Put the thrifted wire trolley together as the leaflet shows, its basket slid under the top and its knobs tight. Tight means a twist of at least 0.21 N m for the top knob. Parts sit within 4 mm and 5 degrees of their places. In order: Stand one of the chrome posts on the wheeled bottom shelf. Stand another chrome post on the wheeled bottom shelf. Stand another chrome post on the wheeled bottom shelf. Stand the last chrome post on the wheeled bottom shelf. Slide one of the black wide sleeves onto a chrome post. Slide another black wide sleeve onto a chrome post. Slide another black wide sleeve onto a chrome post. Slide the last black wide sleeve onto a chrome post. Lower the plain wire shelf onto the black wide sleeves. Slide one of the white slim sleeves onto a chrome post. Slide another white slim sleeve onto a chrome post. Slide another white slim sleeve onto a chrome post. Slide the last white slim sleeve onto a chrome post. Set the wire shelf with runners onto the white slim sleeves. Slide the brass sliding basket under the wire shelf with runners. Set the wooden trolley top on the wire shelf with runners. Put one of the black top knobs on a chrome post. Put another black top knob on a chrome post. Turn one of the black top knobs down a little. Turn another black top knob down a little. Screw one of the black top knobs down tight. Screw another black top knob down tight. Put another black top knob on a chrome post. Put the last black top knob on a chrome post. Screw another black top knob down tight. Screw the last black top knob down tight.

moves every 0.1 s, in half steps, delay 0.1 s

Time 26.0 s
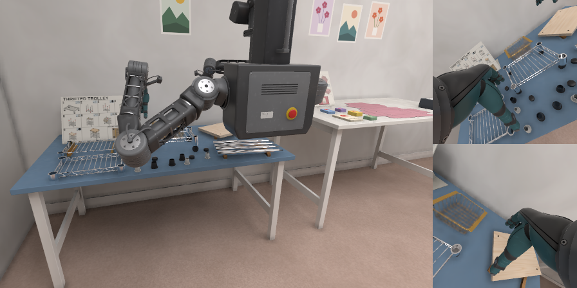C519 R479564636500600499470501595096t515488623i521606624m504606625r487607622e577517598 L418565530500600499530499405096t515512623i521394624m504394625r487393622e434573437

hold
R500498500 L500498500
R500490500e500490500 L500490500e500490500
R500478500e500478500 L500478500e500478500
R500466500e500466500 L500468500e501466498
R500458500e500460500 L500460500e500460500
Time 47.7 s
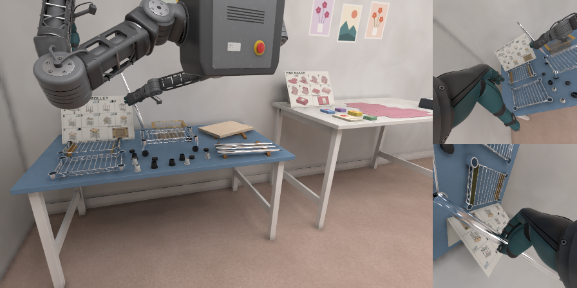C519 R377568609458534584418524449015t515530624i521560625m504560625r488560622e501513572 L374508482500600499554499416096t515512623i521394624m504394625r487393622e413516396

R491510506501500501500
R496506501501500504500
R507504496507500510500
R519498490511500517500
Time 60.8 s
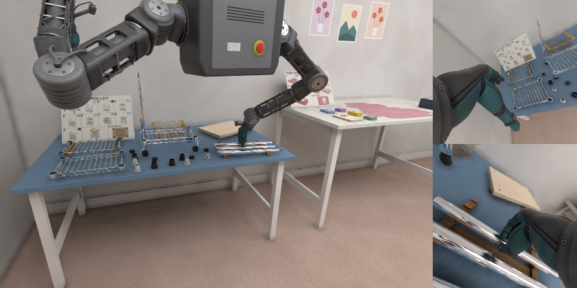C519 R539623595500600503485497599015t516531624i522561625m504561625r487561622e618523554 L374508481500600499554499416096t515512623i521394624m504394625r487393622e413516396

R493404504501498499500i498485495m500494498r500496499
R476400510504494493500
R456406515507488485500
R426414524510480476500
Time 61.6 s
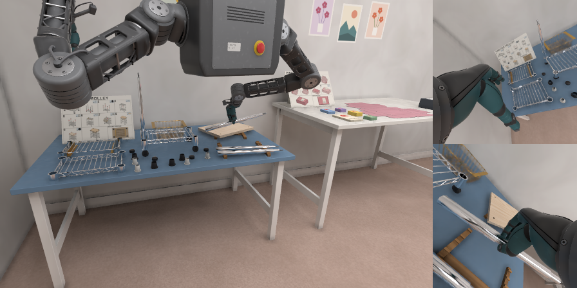C519 R521589602519597515465492593015t516531624i520561626m504561625r487559622e611524563 L374508481500600499554499416096t515512623i521394624m504394625r487393622e413516396

R396426539519468462500e388552545
R399432545520466461500e387532551
R400438552520464458500
R397452561522462456500t500524491r501497499
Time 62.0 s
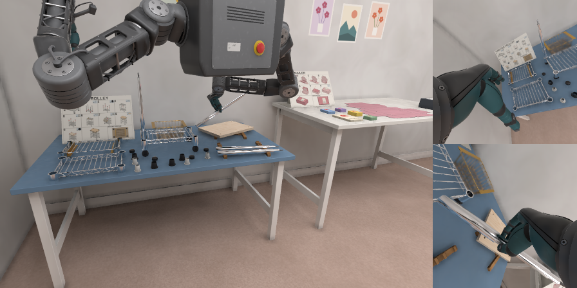C519 R501574611537586534444492582015t516531624i520561626m504561625r487559621e589535572 L374508482500600499554499416096t515512623i521394624m504394625r487393622e413516396

R392464563523460455500
R390476565523460452500
R390480565525458451500
R396484562525460454500e408470534
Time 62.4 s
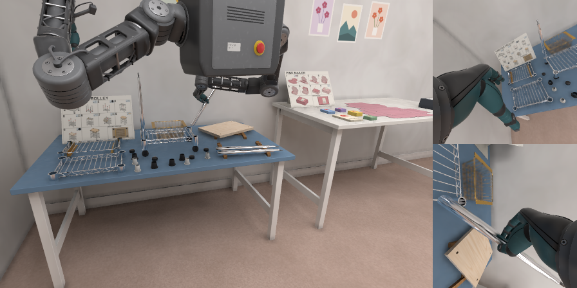C519 R480566624549564558423502563015t516531624i520561626m504561625r488559621e566535581 L374508482500600499554499416096t515512623i521394624m504394625r487393622e413516396

R404486557522462459500
R427490546516472468500t499524491
R451494530510480479500
R477500514504488490500
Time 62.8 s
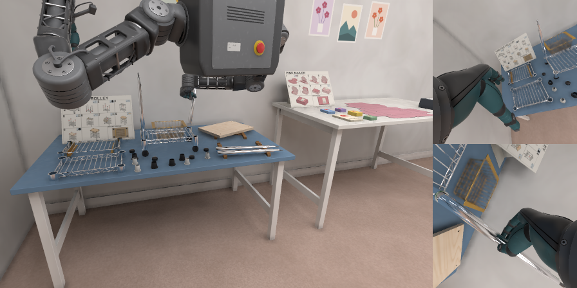C519 R461561636548539579412518545015t516531624i520561626m504561625r488559621e550530586 L374508482500600499554499416096t515512623i521394624m504394625r487393622e413516396

hold
hold
R501500501
Rt498524491m500495498
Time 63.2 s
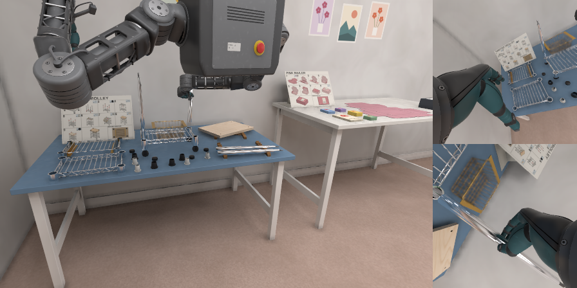C519 R458561638545535582411521540015t516531624i520561626m504561625r488559621e548529587 L374508482500600499554499416096t515512623i521394624m504394625r487393622e413516396

hold
hold
R494508500497500497500
R487516498496498493500
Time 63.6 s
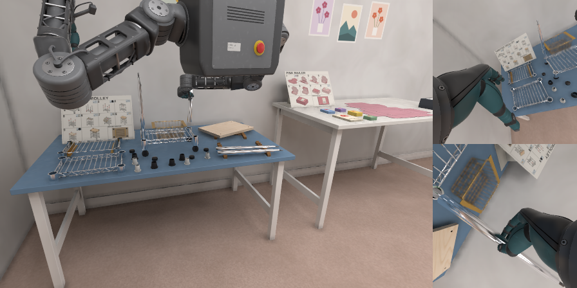C519 R458561638545535582411521540015t516531624i520561626m504561625r488559622e548529587 L374508482500600499554499416096t515512623i521394624m504394625r487393622e413516396

R480526500493496490500
R477532502493496490500
R484532507494498491500
R490528510t497524491
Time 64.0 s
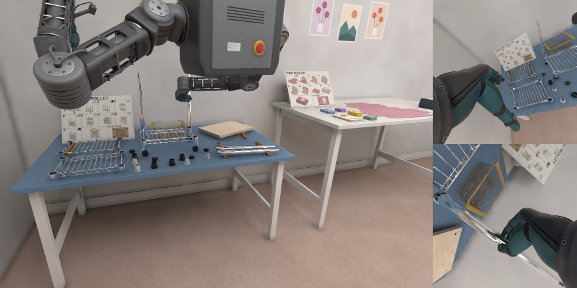C519 R454567638546536581412528538015t516531624i520561626m504561625r488559622e544529586 L374508482500600499554499416096t515512623i521394624m504394625r487393622e413516396

R497520514
R498514513501498501500
R500506503507498502500
R502502490516500502500
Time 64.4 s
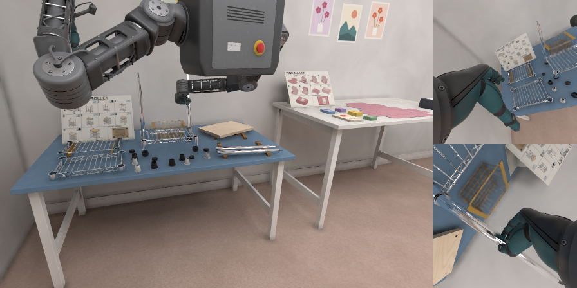C519 R454571640546535582412529537015t515531624i520561626m504561625r488560622e541530585 L374508482500600499554499416096t515512623i521394624m504394625r487393622e413516396

R502496473524500502500
R501494460528500503500
R502494456530500502500
R502498456530500502500
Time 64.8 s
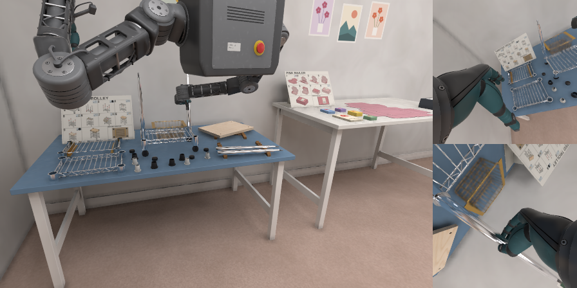C519 R454570635545523586411521541015t515531624i520561626m504561626r488560622e542532583 L374508482500600499554499416096t515512623i521394624m504394625r487393622e413516396

R502500456531500500500e493512487
R502502456530500502500e490510487
R502502465521500502500
R502502476513500502500
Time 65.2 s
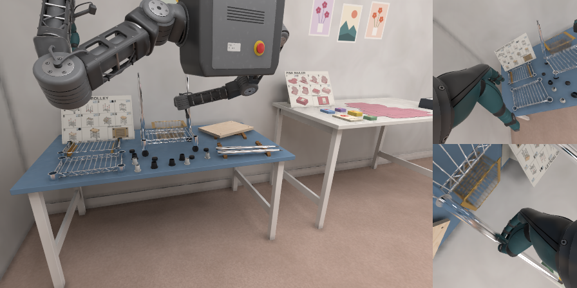C519 R455569626545505589411511544015t515531624i520561626m504561625r488560622e541534580 L374508482500600499554499416096t515512623i521394624m504394625r487393622e413516396

R502502490507500499500
R501500496
hold
hold
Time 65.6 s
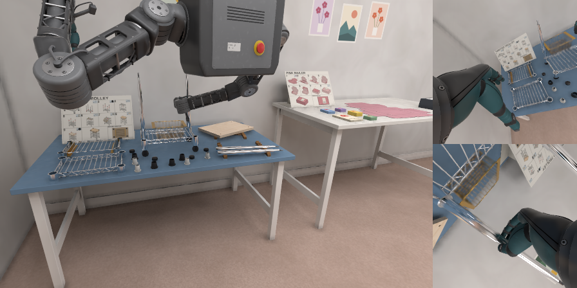C519 R455569624545501589411509545015t515531624i520561626m504561625r488560622e540536579 L374508482500600499554499416096t515512623i521394624m504394625r487393622e413516396

hold
R500504500
R501510499
R500520497
R499526496
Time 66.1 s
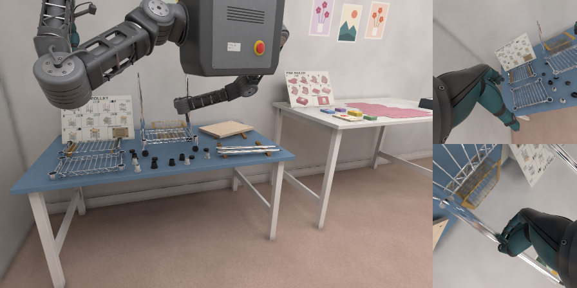C519 R455571624545501589411509545015t515531624i520561626m504561625r488560622e540536579 L374508482500600499554499416096t515512623i521394624m504394625r487393622e413516396

R499532496
R500534497
R501530499
R500524497
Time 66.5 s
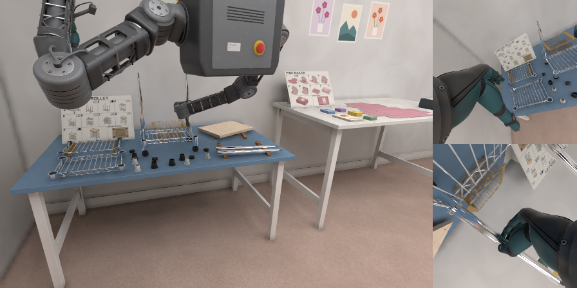C519 R455577623545501589411509545015t515531624i520561626m504561625r488560622e538538576 L374508482500600499554499416096t515512623i521394624m504394625r487393622e413516396

hold
hold
hold
R499500499500500500500
hold
hold
hold
R500500500
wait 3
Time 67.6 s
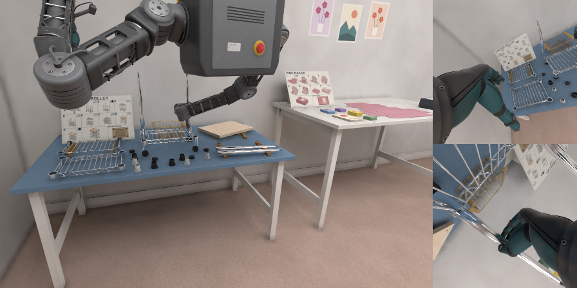C519 R455579623545501589411509545015t514531624i520561626m504561625r488559622e538538575 L374508482500600499554499416096t515512623i521394624m504394625r487393622e413516396

Rt499517495i500489497m500496499r500498499
R499502499t499505499i500497499m500499500r500499500
R497504497t500499500i500501500m500501500r500501500
Rt500497500i500503500m500504500r500504500
Rt500496500i500507500m500506500r500505500
Rt501489499i500512499m500511499r500513500
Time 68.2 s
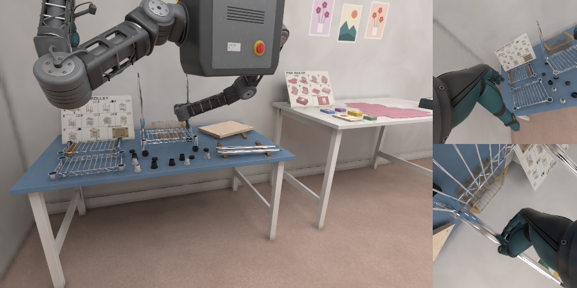C519 R455579623545501589411509545021t514528625i520564626m504564626r488562622e537538575 L374508482500600499554499416096t515512623i521394624m504394625r487393622e413516396

Rt501492499i501509499
Rt501495500m500506500
Ri501501500
hold
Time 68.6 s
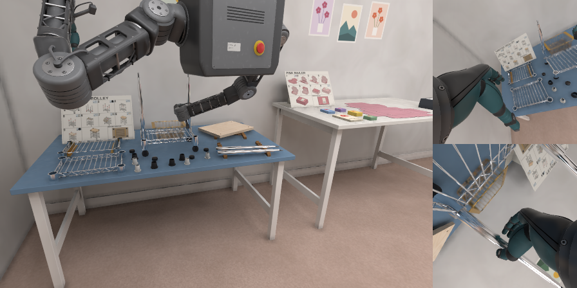C519 R455579623545501589411509545039t515520624i521574625m504573625r488573622e537538575 L374508482500600499554499416096t515512623i521394624m504394625r487393622e413516396

Rt500501500
hold
R500500497
R495496489
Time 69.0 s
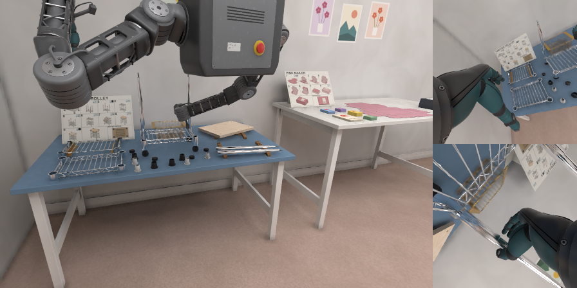C519 R455579623545501589411509545039t515520624i521574625m503574626r488574622e537538575 L374508482500600499554499416096t515512623i521394624m504394625r487393622e413516396

R488492476499500501500
R481488457
R485490447497502506500
R509498446493506515500
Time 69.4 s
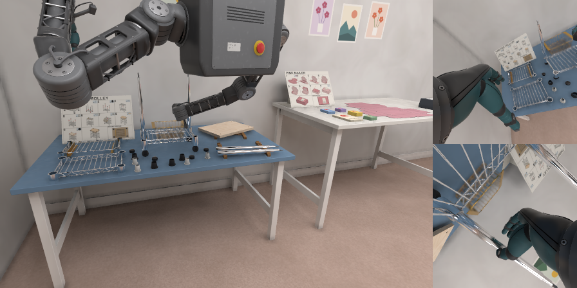C519 R452577617545502589411509545039t515520624i521574625m503574626r488574622e536539574 L374508482500600499554499416096t515512623i521394624m504394625r487393622e413516396

R542510457487512527500
R584524472480518539500
R611534482475522549500e596520499
R625540488474524553500e615514498
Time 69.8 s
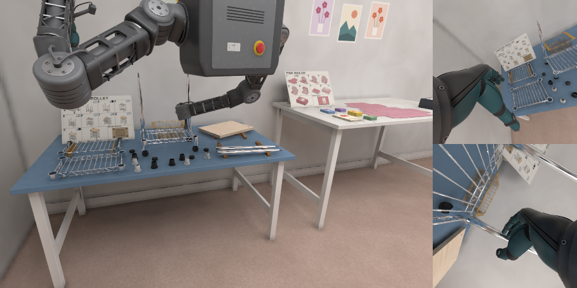C519 R463581609551522583415496553039t515520624i521574625m503574626r488574622e542543571 L374508482500600499554499416096t515512623i521394624m504394625r487393622e413516396

R626540489475524555500e620508492
R626540484474524556500e628500485
R628538477474524556500e630490482
R625530465472526558500e630478477
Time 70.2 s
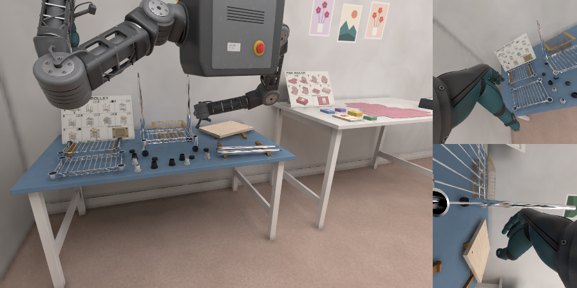C519 R488590606548556567431477568039t515520624i521574625m503574626r488574622e567544570 L374508482500600499554499416096t515512623i521394624m504394625r487393622e413516396

R622526454472526558500e631466474
R621522444472524558500
R621524441472524555500
R621524441475524552500
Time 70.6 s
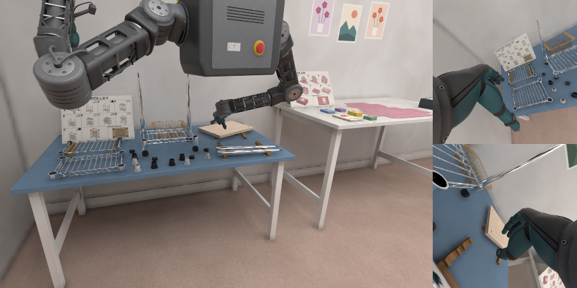C519 R512596595529584546455469584039t515520624i521574625m503574626r488574622e593538565 L374508482500600499554499416096t515512623i521394624m504394625r487393622e413516396

R621528444477522548500
R617532448478518544500
R607532455481516538500
R580524467485512528500
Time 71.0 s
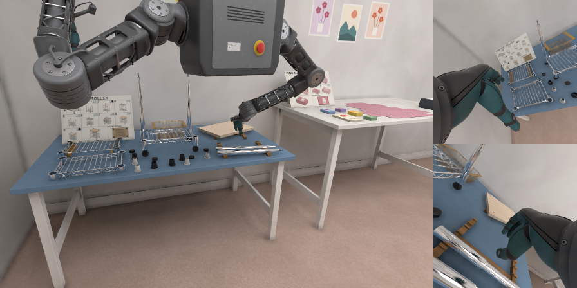C519 R535603583506596529477473594039t515520624i521574625m503574626r488574622e615520561 L374508482500600499554499416096t515512623i521394624m504394625r487393622e413516396

R551516478491508520500
R523508489
hold
hold
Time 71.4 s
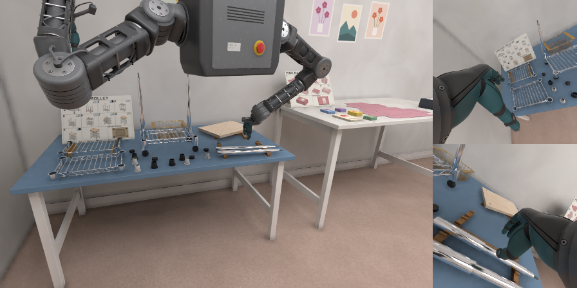C519 R544606579496597523485476596039t515520624i521574625m503574626r488574622e621510561 L374508482500600499554499416096t515512623i521394624m504394625r487393622e413516396

hold
hold
R499510501
R496524504e492518500
R493544507e485532496
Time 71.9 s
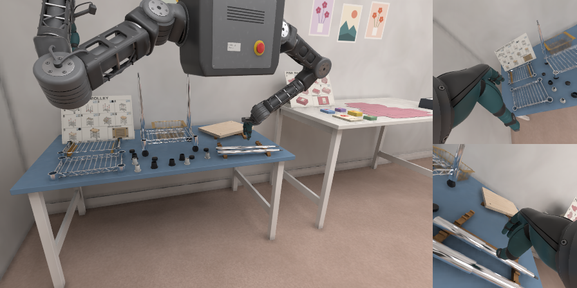C519 R544606579496597524485476596039t515520624i521574625m503574626r488574622e621511561 L374508482500600499554499416096t515512623i521394624m504394625r487393622e413516396

R489558508
R489564508
R490560510500502500500
R493548510
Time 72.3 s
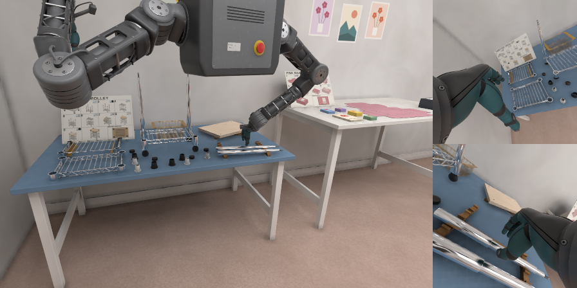C519 R542617581496597524485476596039t515520624i521574625m503574626r488574622e618518559 L374508482500600499554499416096t515512623i521394624m504394625r487393622e413516396

R497536508
R500524506
R500514503
hold
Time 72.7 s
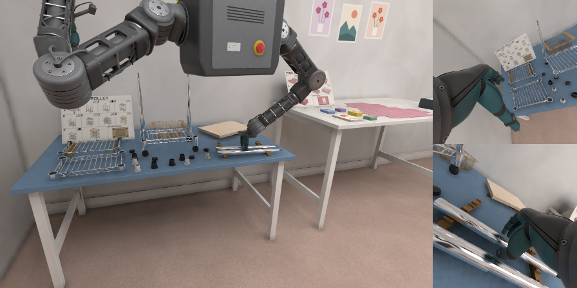C519 R541625582496597524485476596039t515520624i521574625m503574626r488574622e615524557 L374508482500600499554499416096t515512623i521394624m504394625r487393622e413516396

R500502500
hold
hold
Rt500505500i500495500m501494500r500495500
hold
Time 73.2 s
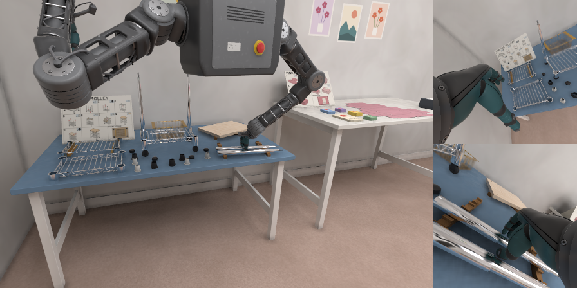C519 R541626583496597524486476596038t515520624i521574625m504574626r488574622e615524557 L374508482500600499554499416096t515512623i521394624m504394625r487393622e413516396

Rt500505500i500495500m500494500r500495500
Rt500504500i500495500m500494500r500495500
Rt500504500i500495500m500494500r500495500
Rt500504500i500495500m500494500r500495500
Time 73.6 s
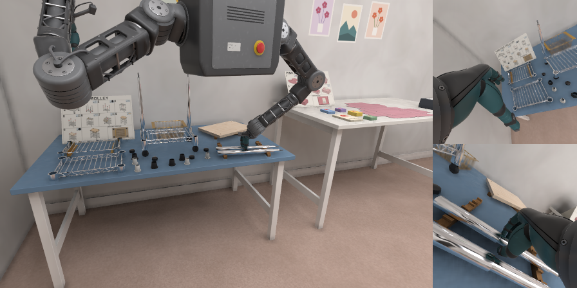C519 R541626582496597524486476596025t515526624i521567625m504565626r488567622e615524557 L374508482500600499554499416096t515512623i521394624m504394625r487393622e413516396

Rt500504500i500495500m500499499r500495500
Rt500504500i500495500r500495500
Rt500499500i500495500r500497500
Rt500508497i500496498m500496499
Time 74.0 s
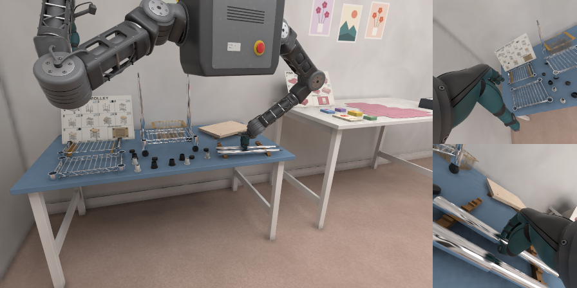C519 R541625583496597524485476596019t515529625i521562626m504564625r488562622e615524557 L374508482500600499554499416096t515512623i521394624m504394625r487393622e413516396

Rt501518494i500492496m500493498r500497499
Rt502526491i499488495m500492498r500496498
Rt502524492r500495498
R500500500
Rr501496499
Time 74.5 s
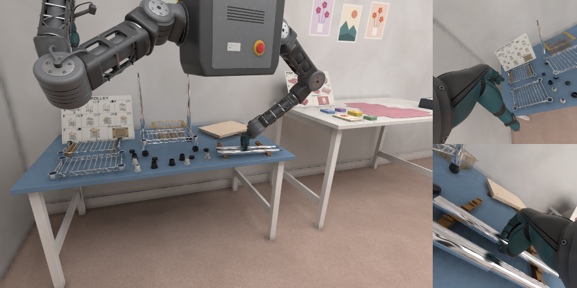C519 R541626582496597524485476596016t515531624i520561625m504561625r488561622e615524557 L374508482500600499554499416096t515512623i521394624m504394625r487393622e413516396

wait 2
R500494500
R501484501
R501460501500500500500
R501436501
R497414500501498499500
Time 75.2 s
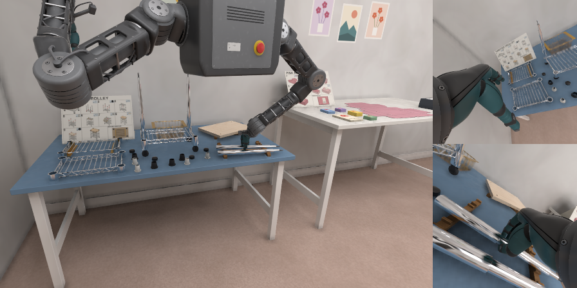C519 R541622583496597523485476596015t516531624i520561625m504561625r488561622e616522558 L374508481500600499554499416096t515512623i521394624m504394625r487393622e413516396

R487404498503496497500
R462408498507490493500
R432422496512482486500e484512512
R397440491519472479500e462556504
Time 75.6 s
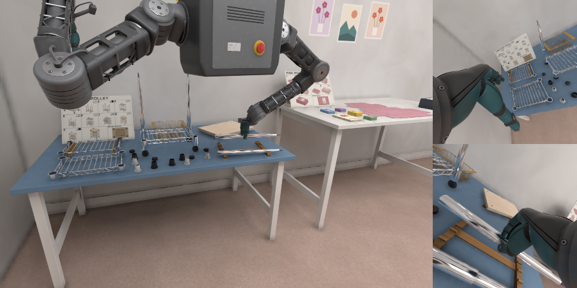C519 R539605582498597525482475595015t516531624i520561625m504561625r488560621e619514561 L374508482500600499554499416096t515512623i521394624m504394625r487393622e413516396

R374452488522464473500
R364458487523462472500
R366460488524462471500
R366460488525462471500e407576504
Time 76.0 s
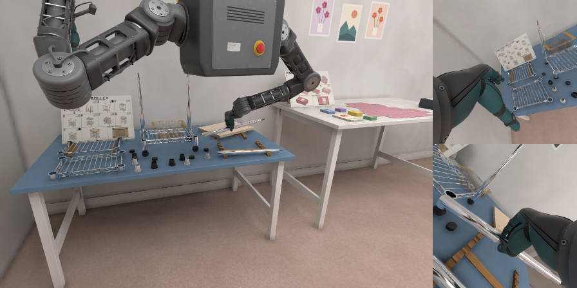C519 R516594581506592539457467584015t516531624i520561625m504561625r488560621e609528561 L374508481500600499554499416096t515512623i521394624m504394625r487393622e413516396

R367458487523462472500e399564511
R367456481522464473500t500522492m501494497e397556511
R370456475519466476500e392550507
R370454470519470479500e387542504
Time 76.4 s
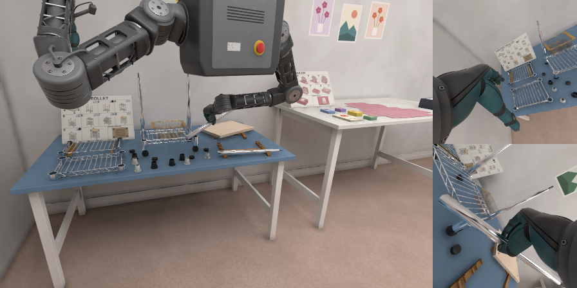C519 R490585579511582556431466564015t516531624i520561625m504561625r488560621e589542562 L374508482500600499554499416096t515512623i521394624m504394625r487393622e413516396

R372454468517472480500e384532504
R373452467517472480500e380522502
R373454467516472479500e381512504
R372456471517470478500e381502504
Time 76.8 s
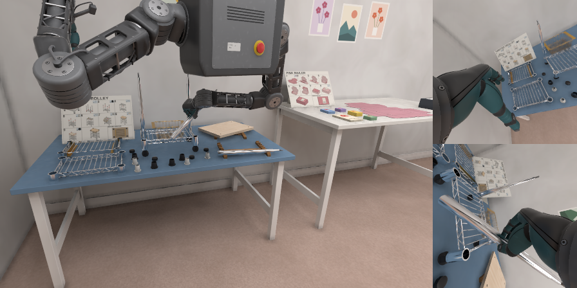C519 R464576573510572569415470544015t516531624i520561625m505561625r488560621e566549563 L374508482500600499554499416096t515512623i521394624m504394625r487393622e413516396

R369460477519466476500t499522492e384490507
R367468487523460472500e391476514
R367476495526456469500e396464520
R367482501527452465500e402456523
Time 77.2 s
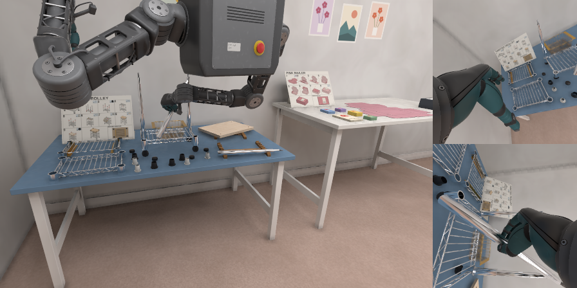C519 R438567569504560580404482519015t516531624i520561625m505561625r488560621e542547564 L374508482500600499554499416096t515512623i521394624m504394625r487393622e413516396

R367484504529450464500e405450520
R370486506529450464500e411444517
R380486508527454468500e418440513
R408488506520464475500e432442516
